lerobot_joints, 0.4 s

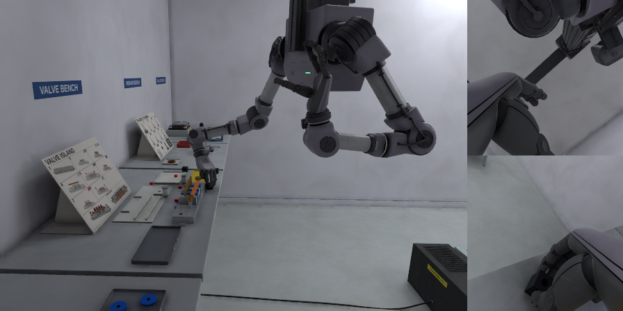R joints 5 30 70 63 -96 -119, 324 -416 26, 0 0 -100, -30 96 0, 23, tips 15 28 124, 22 66 125, 5 65 125, -11 40 61, -27 38 56. L joints -40 11 137 7 69 5, 244 277 573, 76 -17 62, 61 -13 -78, 96, tips 15 12 123, 26 -105 124, 5 -106 125, -16 -106 122, -40 -102 103. Torso joints 668. Base. Camera 627 1081 545, -26 -93 -24, -96 27 1
{"right_j1.pos": 5.0, "right_j2.pos": 29.8, "right_j3.pos": 69.8, "right_j4.pos": 63.0, "right_j5.pos": -95.6, "right_j6.pos": -119.3, "right_grip.pos": 24, "right_thumb_x.pos": 14.8, "right_thumb_y.pos": 27.8, "right_thumb_z.pos": 124.2, "right_index_x.pos": 22.1, "right_index_y.pos": 65.7, "right_index_z.pos": 125.3, "right_middle_x.pos": 5.0, "right_middle_y.pos": 65.1, "right_middle_z.pos": 125.2, "right_ring_x.pos": -11.4, "right_ring_y.pos": 40.3, "right_ring_z.pos": 61.5, "right_little_x.pos": -27.1, "right_little_y.pos": 37.6, "right_little_z.pos": 55.9, "left_j1.pos": -40.1, "left_j2.pos": 11.4, "left_j3.pos": 137.4, "left_j4.pos": 7.4, "left_j5.pos": 68.9, "left_j6.pos": 4.6, "left_grip.pos": 100, "left_thumb_x.pos": 15.0, "left_thumb_y.pos": 12.0, "left_thumb_z.pos": 123.1, "left_index_x.pos": 25.9, "left_index_y.pos": -105.5, "left_index_z.pos": 124.4, "left_middle_x.pos": 5.0, "left_middle_y.pos": -106.2, "left_middle_z.pos": 125.3, "left_ring_x.pos": -16.1, "left_ring_y.pos": -106.3, "left_ring_z.pos": 121.7, "left_little_x.pos": -39.7, "left_little_y.pos": -102.1, "left_little_z.pos": 103.2, "t1.pos": 668.2, "forward.pos": 0.0, "left.pos": 0.0, "turn_left.pos": 0.0}

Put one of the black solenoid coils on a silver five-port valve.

{"right_j1.pos": 4.3, "right_j2.pos": 30.5, "right_j3.pos": 71.9, "right_j4.pos": 63.9, "right_j5.pos": -96.1, "right_j6.pos": -118.0, "right_grip.pos": 8, "right_thumb_x.pos": 16.9, "right_thumb_y.pos": 48.1, "right_thumb_z.pos": 118.2, "right_index_x.pos": 21.2, "right_index_y.pos": 56.0, "right_index_z.pos": 122.4, "right_middle_x.pos": 5.0, "right_middle_y.pos": 54.4, "right_middle_z.pos": 121.4, "right_ring_x.pos": -11.4, "right_ring_y.pos": 40.3, "right_ring_z.pos": 58.5, "right_little_x.pos": -27.1, "right_little_y.pos": 38.6, "right_little_z.pos": 53.0, "left_j1.pos": -40.1, "left_j2.pos": 11.2, "left_j3.pos": 137.4, "left_j4.pos": 7.2, "left_j5.pos": 68.8, "left_j6.pos": 4.7, "left_grip.pos": 100, "left_thumb_x.pos": 15.0, "left_thumb_y.pos": 11.9, "left_thumb_z.pos": 123.1, "left_index_x.pos": 25.9, "left_index_y.pos": -105.4, "left_index_z.pos": 124.4, "left_middle_x.pos": 5.0, "left_middle_y.pos": -106.2, "left_middle_z.pos": 125.3, "left_ring_x.pos": -16.1, "left_ring_y.pos": -106.3, "left_ring_z.pos": 121.7, "left_little_x.pos": -39.7, "left_little_y.pos": -102.0, "left_little_z.pos": 103.2, "t1.pos": 668.3, "forward.pos": 0.0, "left.pos": 0.0, "turn_left.pos": 0.0}
